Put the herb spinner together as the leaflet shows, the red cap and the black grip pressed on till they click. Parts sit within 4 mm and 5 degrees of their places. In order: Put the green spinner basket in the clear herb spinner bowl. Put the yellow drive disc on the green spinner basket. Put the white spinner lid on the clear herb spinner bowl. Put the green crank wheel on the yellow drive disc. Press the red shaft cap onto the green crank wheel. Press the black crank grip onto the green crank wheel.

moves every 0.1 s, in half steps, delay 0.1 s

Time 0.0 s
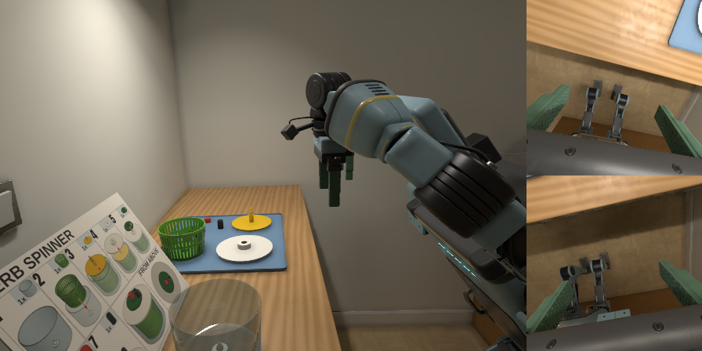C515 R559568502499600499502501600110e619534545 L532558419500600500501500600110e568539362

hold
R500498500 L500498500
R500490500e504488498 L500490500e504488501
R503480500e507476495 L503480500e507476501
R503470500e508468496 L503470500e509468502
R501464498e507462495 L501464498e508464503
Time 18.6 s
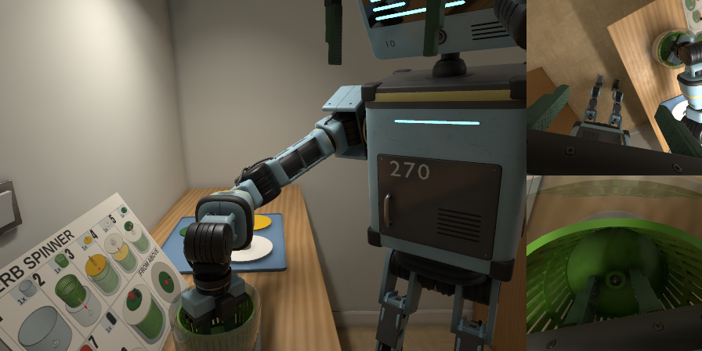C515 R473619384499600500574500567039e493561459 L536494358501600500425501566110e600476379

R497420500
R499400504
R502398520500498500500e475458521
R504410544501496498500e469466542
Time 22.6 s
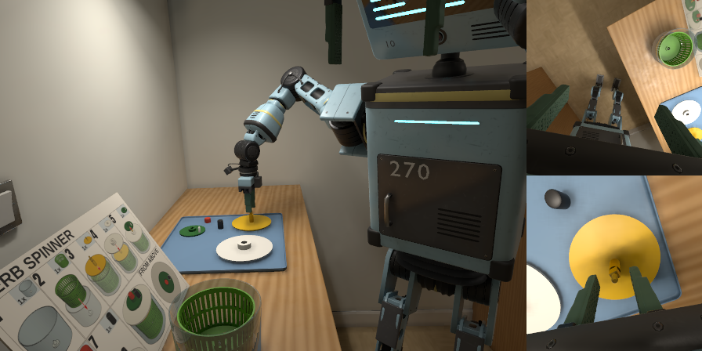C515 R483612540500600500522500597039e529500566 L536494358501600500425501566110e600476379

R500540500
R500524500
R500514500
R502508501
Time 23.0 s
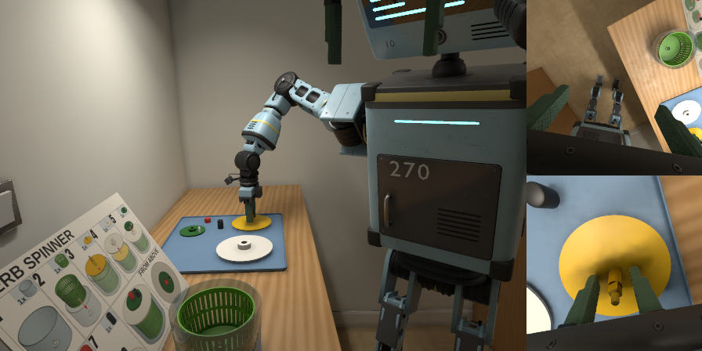C515 R483618540500600500522500597039e525503565 L536494358501600500425501566110e600476379

hold
hold
R498498499500500500460
hold
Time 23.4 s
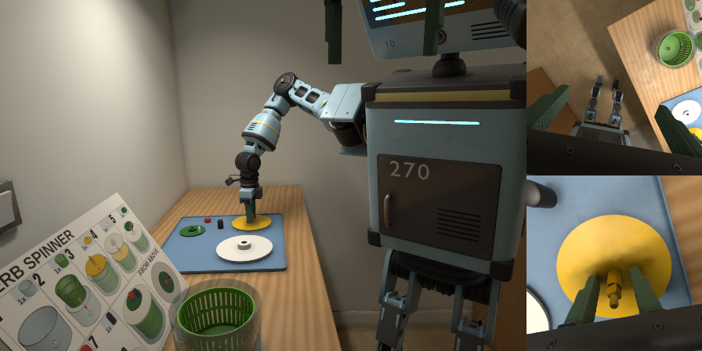C515 R483619539500600500522500597027e525503565 L536494358501600500425501566110e600476379

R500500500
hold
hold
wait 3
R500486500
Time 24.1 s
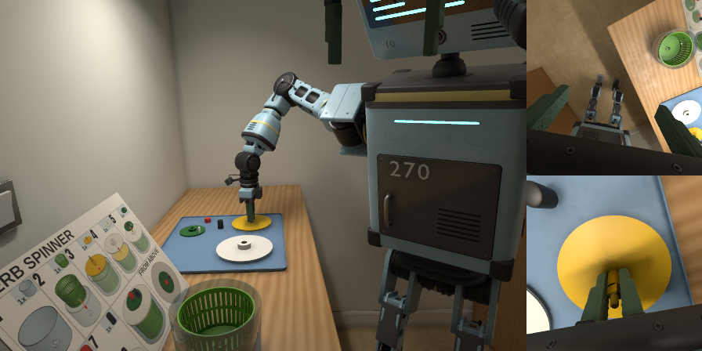C515 R483619539500600500522500597014e525503565 L536494358501600500425501566110e600476379

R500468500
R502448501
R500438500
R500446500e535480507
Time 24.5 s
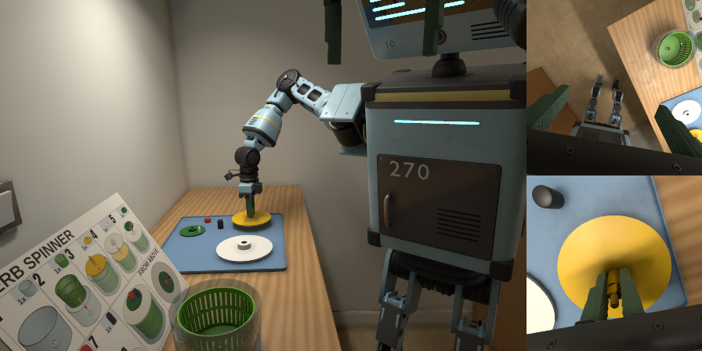C515 R483610540500600500522500597016e531498565 L536494358501600500425501566110e600476379

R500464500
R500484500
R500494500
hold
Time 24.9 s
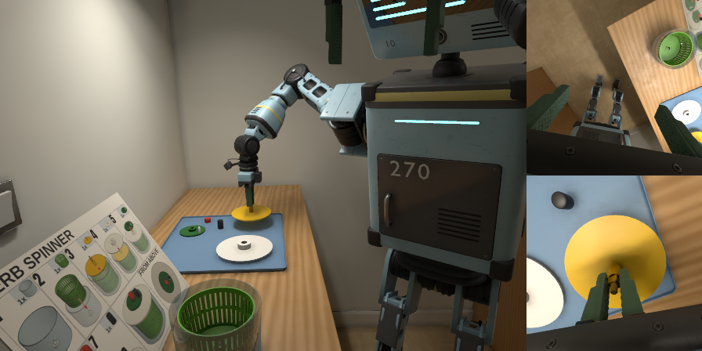C515 R484604540500600500522500597014e534496566 L536494358501600500425501566110e600476379

hold
R500514500
R500528500
R500532500
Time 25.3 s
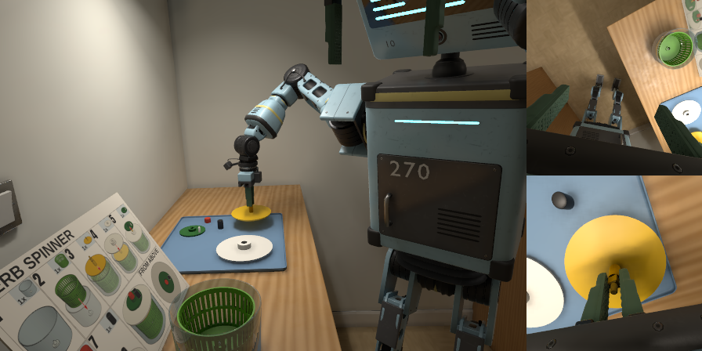C515 R484606539500600500522500597014e532497566 L536494358501600500425501566110e600476379

R500532500
R499530502
R500526500500500500525
R500516500
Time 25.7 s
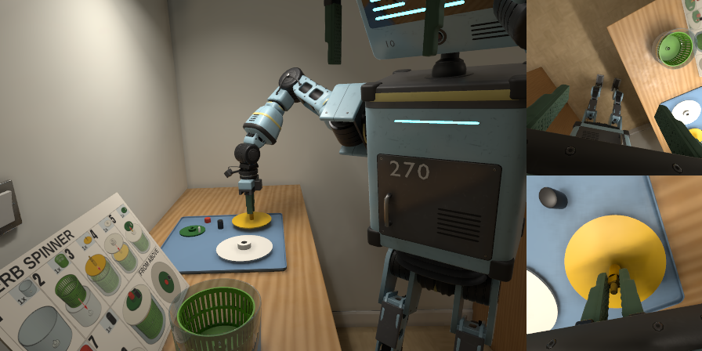C515 R483612540500600500522500597014e528500566 L536494358501600500425501566110e600476379

hold
hold
hold
hold
R502512501502502501500
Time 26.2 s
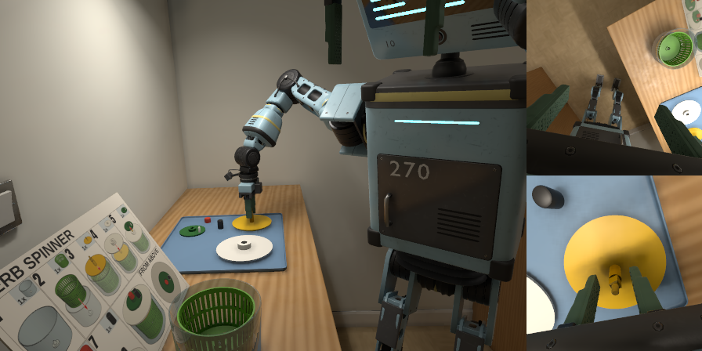C515 R483614540500600500522500597039e528501565 L536494358501600500425501566110e600476379

R503526500500506503500
R503526500
R500516500
R499508502
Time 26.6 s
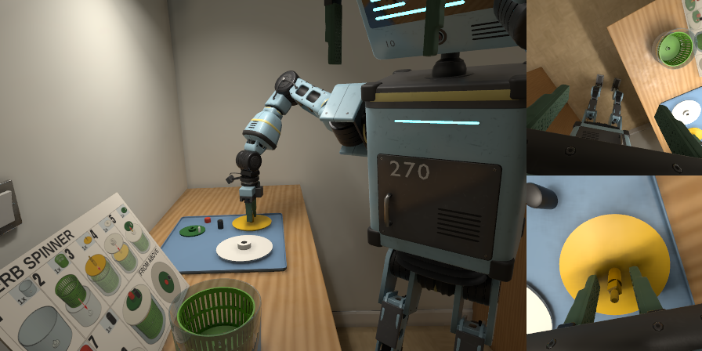C515 R484618540499600500525500597039e525502565 L536494358501600500425501566110e600476379

hold
R500500500
R501500498500500500460
hold
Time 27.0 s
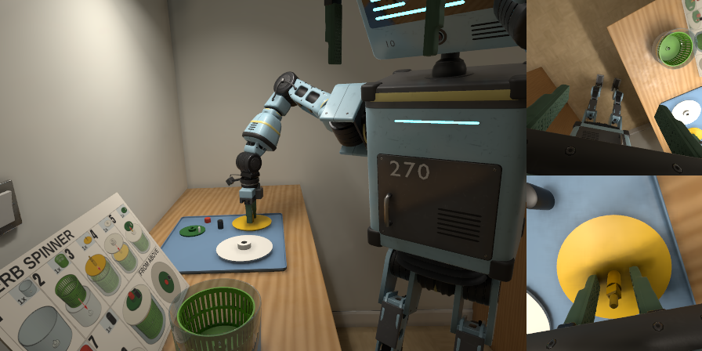C515 R484619540499600500525500597034e525503565 L536494358501600500425501566110e600476379

R500500500
hold
hold
hold
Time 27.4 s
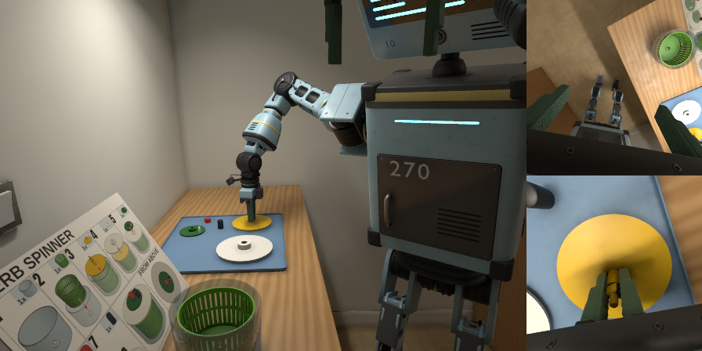C515 R484619540499600500525500597014e525503565 L536494358501600500425501566110e600476379

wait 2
R500484500
R500466500
R500448500e535478507
R501440498e539476508
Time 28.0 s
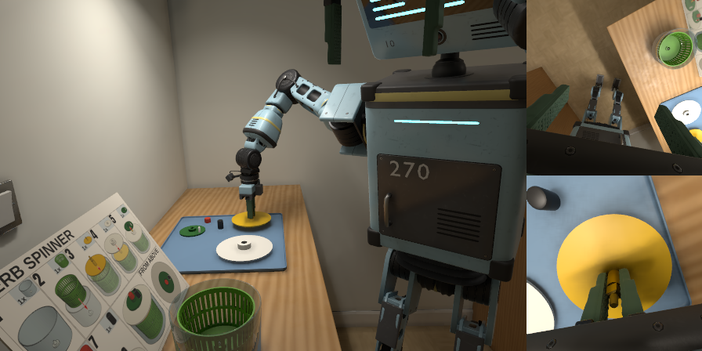C515 R484612540499600500525500597014e529499566 L536494358501600500425501566110e600476379

R500448500
R500462500
R500482500
hold
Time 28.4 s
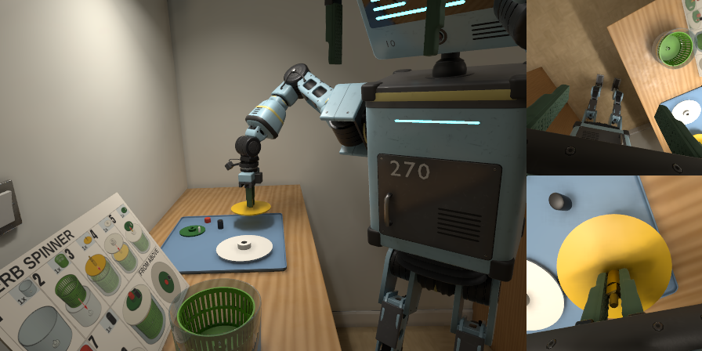C515 R484604540499600500525500597014e535496566 L536494358501600500425501566110e600476379

hold
R500500500
R501498496
R499496479501502498500
R497492459501504498500
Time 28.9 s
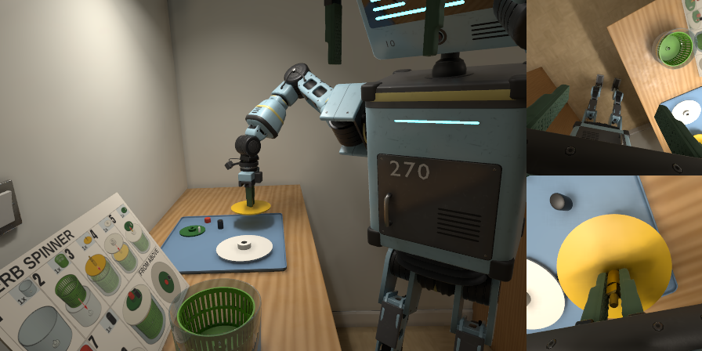C515 R484603539499600500525500597014e534496566 L536494358501600500425501566110e600476379

R496488431500506500500
R495484409500510500500
R494482401498510499500e459520488
R494482398498510499500e454530487
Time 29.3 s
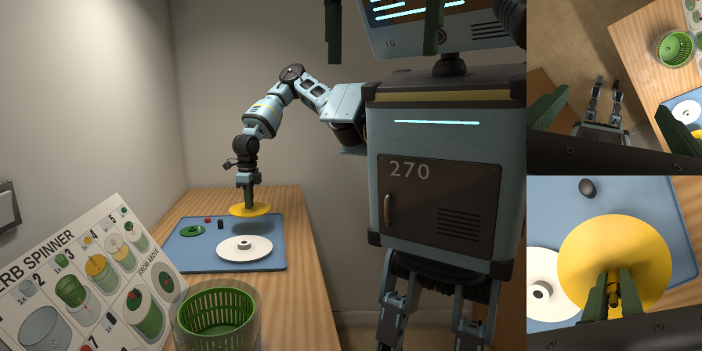C515 R483600523500600501531499595014e526498563 L536494358501600500425501566110e600476379

R494482398500512500500e447534483
R495480397500512500500e441540481
R494480398499510502500e439550477
R494482398500510500500
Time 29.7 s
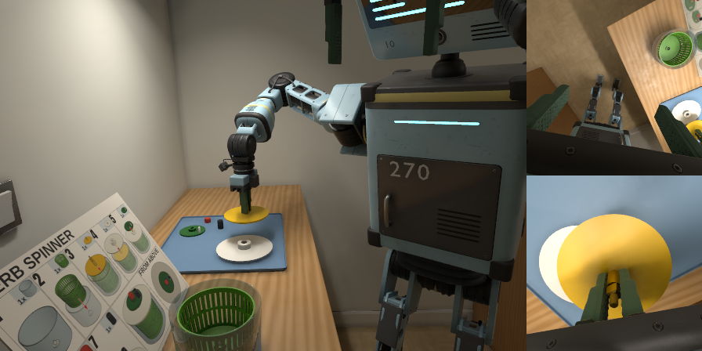C515 R481596500500600500539500592014e513507559 L536494358501600500425501566110e600476379

R493484397500510500500
R493482397497512500500
R494482398497512500500
R494480398500512500500
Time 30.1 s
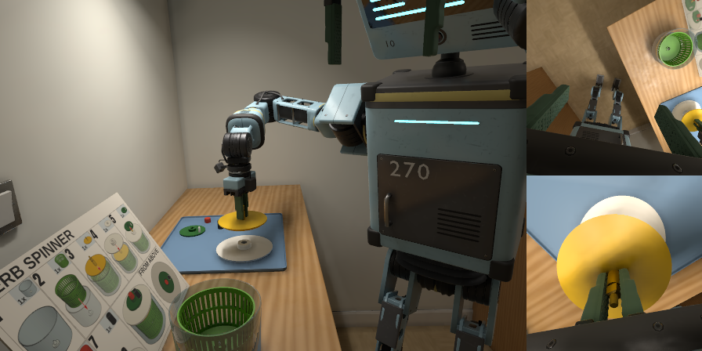C515 R480592478500600500547500588014e499523549 L536494358501600500425501566110e600476379

R493482397500510500500
R493482397500510500500
R493482397500512500500e454574397
R494482398500512500500
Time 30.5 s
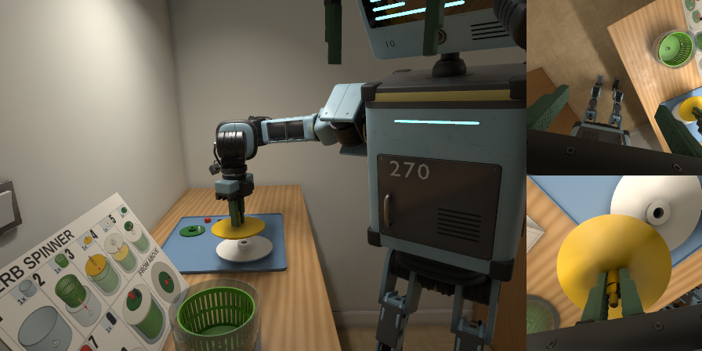C515 R478587452501600500555500584014e487543529 L536494358501600500425501566110e600476379

R494482398499510502500
R495484397499510502500e476524392
R494488395500510500500e481496395
R494492395500510500500e486484399
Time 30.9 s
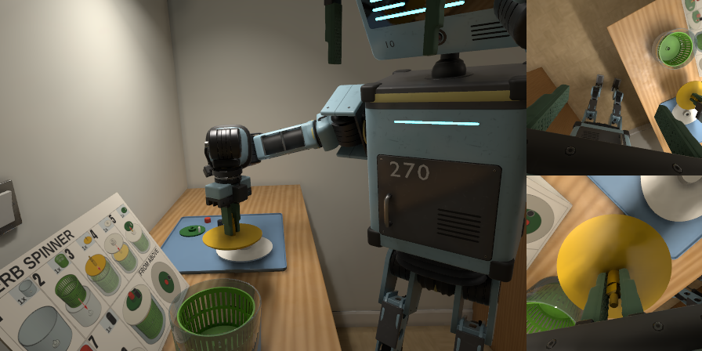C515 R477584433500600500561500580014e481548505 L536494358501600500425501566110e600476379

R491494396497512500500e494488401
R494502395498512499500e499488402
R494502395497510500500e506484403
R494504395499510502500
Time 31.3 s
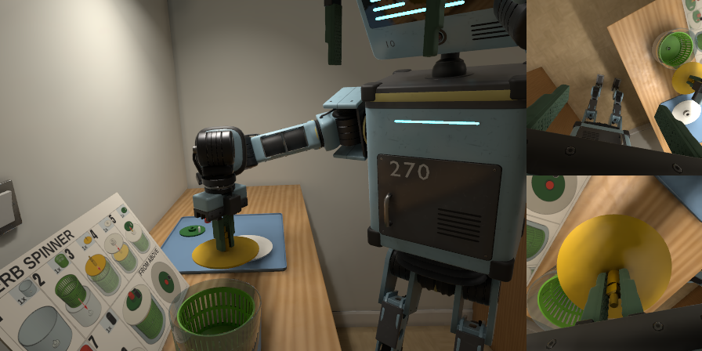C515 R475583407501600500568499574014e480545482 L536494358501600500425501566110e600476379

R494504398499510502500
R493508405500510500500
R494506427498508499500
R496504451497506500500
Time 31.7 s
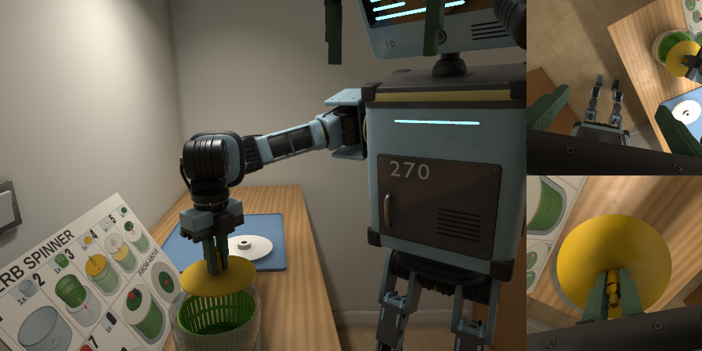C515 R474584388501600501573499569014e486543462 L536494358501600500425501566110e600476379

R496504476
hold
R500502500
R500500500
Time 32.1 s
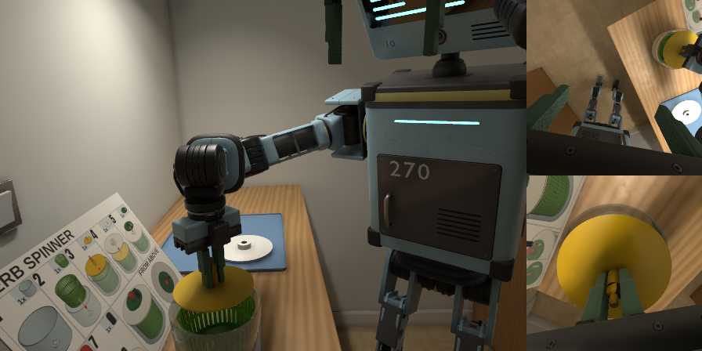C515 R473584384500600500574500567014e487543459 L536494358501600500425501566110e600476379

R500502500
R500520500
R500540500502502501500
R500546500
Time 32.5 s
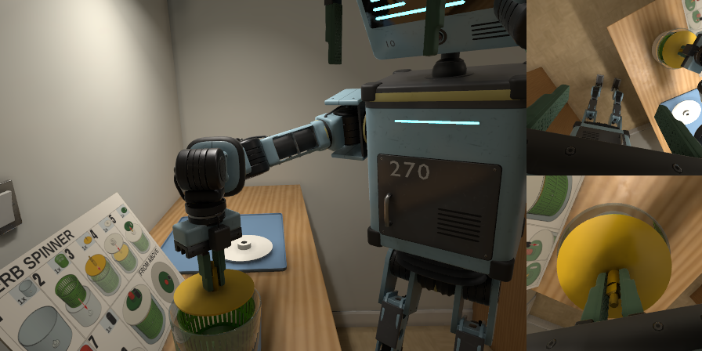C515 R473590384500600500574500567014e488545459 L536494358501600500425501566110e600476379

R500540500500500500500
R500532500
R500522500
R500510500
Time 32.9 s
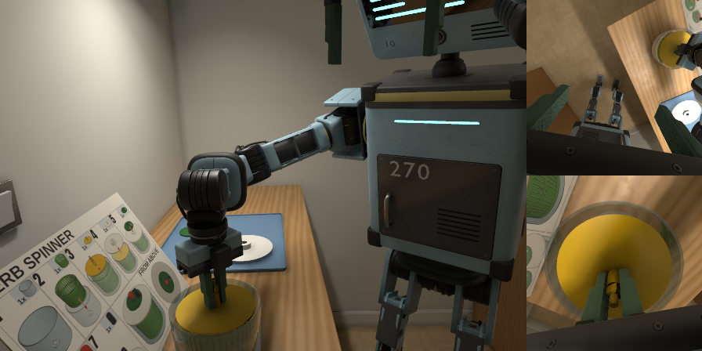C515 R473596384500600500574500567014e488549459 L536494358501600500425501566110e600476379

hold
hold
hold
R500504500500500500521
hold
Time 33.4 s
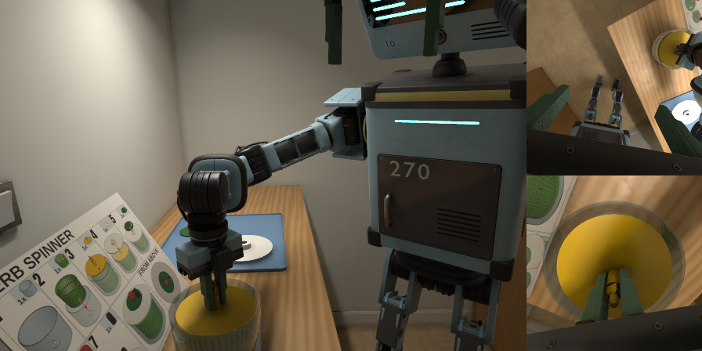C515 R473596384499600501574500567027e488549459 L536494358501600500425501566110e600476379

hold
R500498500498500499500
R500494500
R500478500e496484499
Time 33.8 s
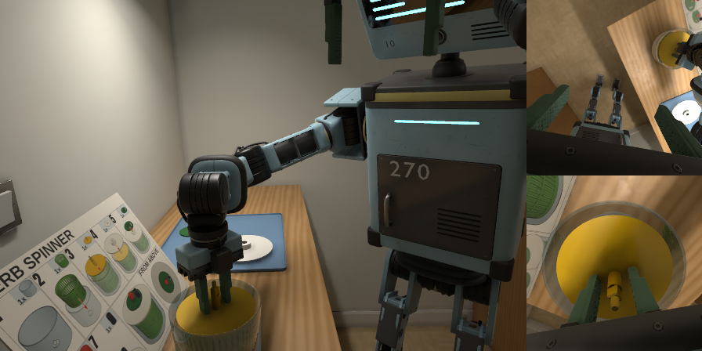C515 R473596384500600500574500567035e488549460 L536494358501600500425501566110e600476379

R500456500500500500530e493472499
R499430507
R501418524
R502440558
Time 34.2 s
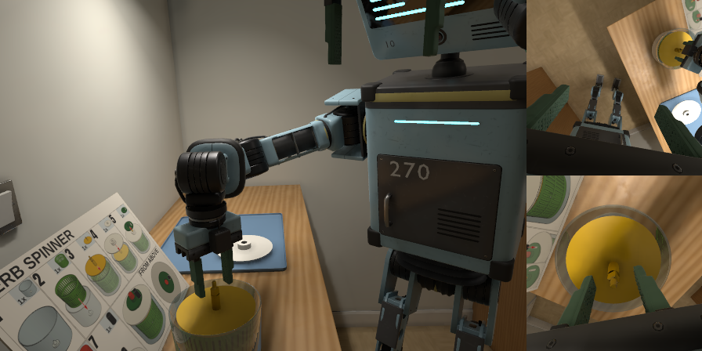C515 R473582386500600500574500567064e486542461 L536494358501600500425501566110e600476379

R506476589
R505506603
R505522603
R505532603e487512607
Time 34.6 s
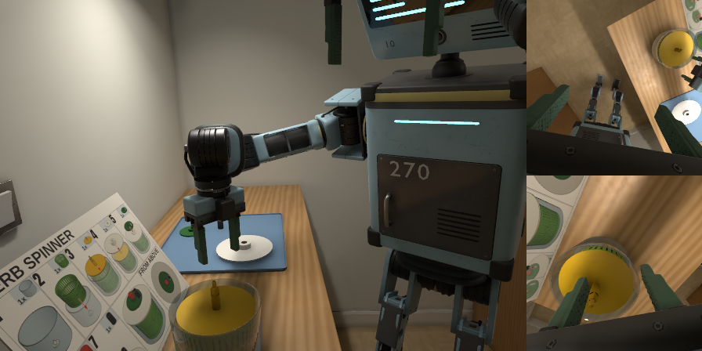C515 R474582409500600500574501567065e481545482 L536494358501600500425501566110e600476379

R506536602
R506538602
R507538600
R507536600
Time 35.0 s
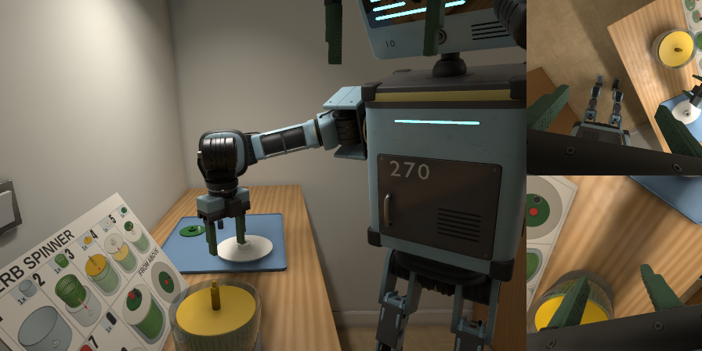C515 R476590431500600500574500567065e481546505 L536494358501600500425501566110e600476379

R507536600
R507536600
R506536599
R506536599
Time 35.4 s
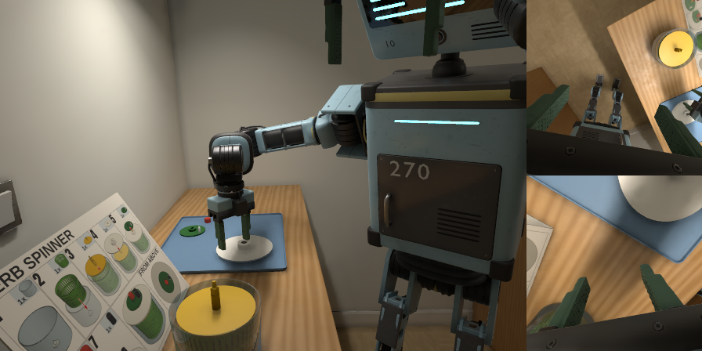C515 R477598453500600500574500567065e486542528 L536494358501600500425501566110e600476379

R506534599
R506534599
R506536599502498501500
R505534596
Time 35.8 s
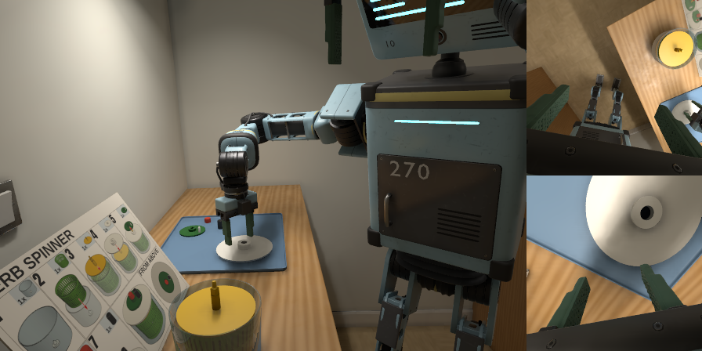C515 R479606475500600500574500567065e495530545 L536494358501600500425501566110e600476379

R505532591
R504526572
R503518548e522476520
R501508524e513494513
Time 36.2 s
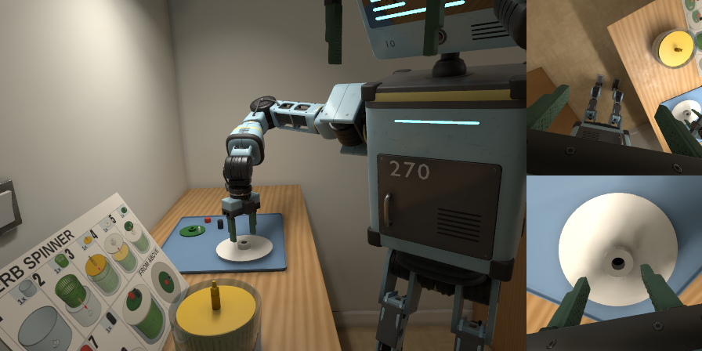C515 R479611488500600500574500567065e503521553 L536494358501600500425501566110e600476379

hold
hold
hold
R498516499
